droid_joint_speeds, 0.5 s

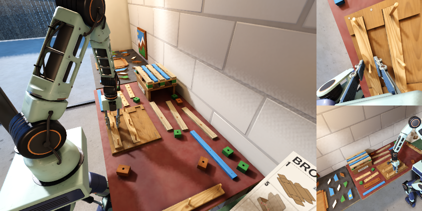R joints -26 33 30 128 -22 29 -18, 228 290 36, -12 -1 -99, 99 0 -12, 35. Torso joints 353. Base. Camera 219 -402 630, 31 75 -59, 92 -39 -1

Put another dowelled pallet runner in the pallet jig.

[-0.23, -0.07, -0.18, 0.10, -0.14, -0.17, 0.22, 1.00, 0.000, 0.000, 0.000, 0.000]
